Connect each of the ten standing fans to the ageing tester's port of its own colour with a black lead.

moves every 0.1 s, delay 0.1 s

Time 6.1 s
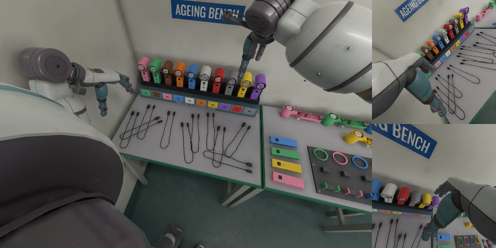C555 R559594384500600500554500584119t521486652i530630654m506630655e625561281 L432618359500600500446499416119t521513652i530370654m506370654e411650271

hold
Li499500500m500502500
Li497500500m500524498
Li494500500m500554482
Li493500499m502565454
Lm503545450
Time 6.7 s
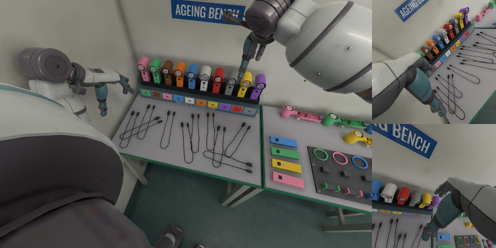C555 R559594384500600500554500584119t521486652i530630654m506630655e625561281 L432618359500600500446499416101t521514652i525371653m506414643e411650271

Lm502518466
hold
Lm500502492
Lm500501494
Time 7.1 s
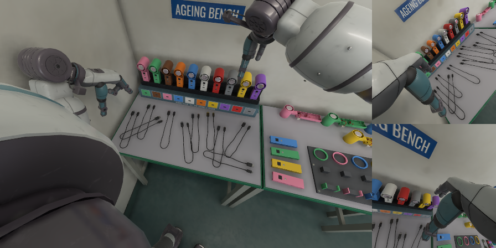C555 R559594384500600500554500584119t521486652i530630654m506630655e625561281 L432618359500600500446499416084t521514652i522374654m508445598e411650271

Ri499500500m500498500
Ri497500500m500476498
Ri494500500m501446482
Ri493500499m502435454
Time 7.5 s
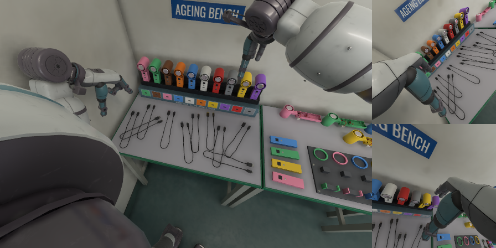C555 R559594384500600500554500584114t521486652i528629653m506613653e625561281 L432618359500600500446499416083t521514652i522374654m508446593e411650271

Rm502455449
Rm502482466
hold
Rm500498492
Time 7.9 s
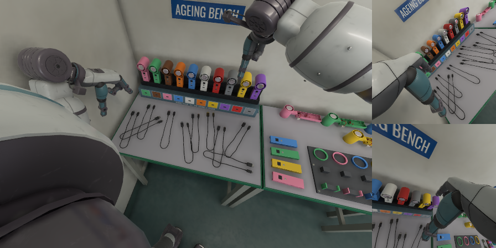C555 R559594384500600500554500584084t521486652i522626654m508555600e625561281 L432618359500600500446499416083t521514652i522374654m508446593e411650271

Ri499499500m500499494 Li500501500
R500501500t500503501i500496501 L500501500t500497501i500504501e496499498
Rt500507501i500494500 Lt500493501i500506500e491497495
R500502500t500510501i500493499 L500502500t500490501i499506499
